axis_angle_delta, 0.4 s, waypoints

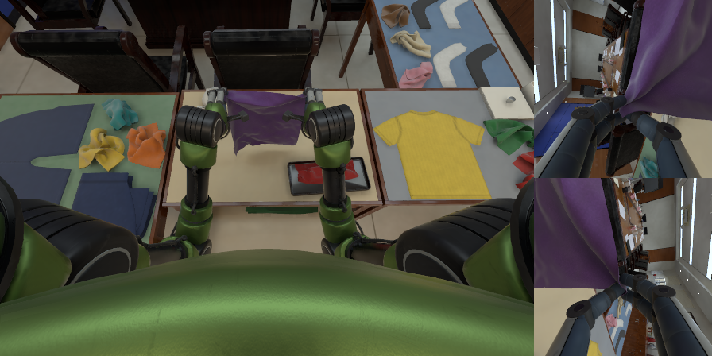R 542 -123 1136, 96 0 -28, 28 -9 96, 0, tips 0 -5 146, 12 4 147, -12 3 147. L 542 132 1136, 96 0 -27, -27 -9 -96, 0, tips 0 6 146, 12 -4 148, -12 -1 147. Base. Head 0 69. Camera 89 0 1638, 36 0 -93, 0 -100 0

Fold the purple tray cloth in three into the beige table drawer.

right position: 0.0 0.0 0.0; rotation: 0.02 -0.03 -1.00 0.1; thumb: 0.0 1.6 -0.8; index: 0.0 -1.3 -0.6; middle: 0.0 -1.1 -0.5
left position: 0.0 0.0 0.0; rotation: 0.27 -0.09 -0.96 0.1; thumb: 0.0 -1.4 -0.7; index: 0.0 1.3 -0.6; middle: 0.0 1.1 -0.6
